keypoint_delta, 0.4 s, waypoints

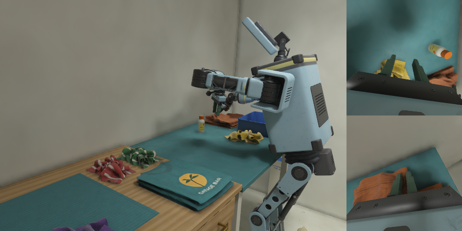R 393 525 2266, -51 76 41, 70 10 70, 13. L 285 387 1692, -8 99 13, -26 -15 95, 46. Base. Camera 1381, 0 24 97, 100 -2 0

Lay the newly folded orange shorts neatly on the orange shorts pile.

R499507500492499492509501509 L500500500 B500500500
